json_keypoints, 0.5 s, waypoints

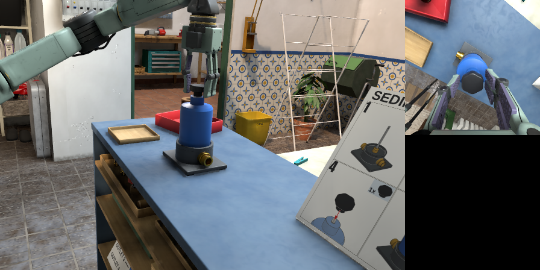R 691 -291 204, 0 0 -100, 27 -96 0, 52. Base. Camera 77 -919 371, 68 66 -32, 71 -70 7
{"arm": {"points": [691.5, -291.6, 323.7, 681.2, -256.4, 203.8, 701.1, -326.1, 203.6]}, "base": [0.0, 0.0, 0.000]}

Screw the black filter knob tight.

{"arm": {"points": [691.5, -291.0, 324.9, 655.8, -283.1, 205.0, 726.6, -298.9, 204.8]}, "base": [-0.6, 0.4, 0.000]}
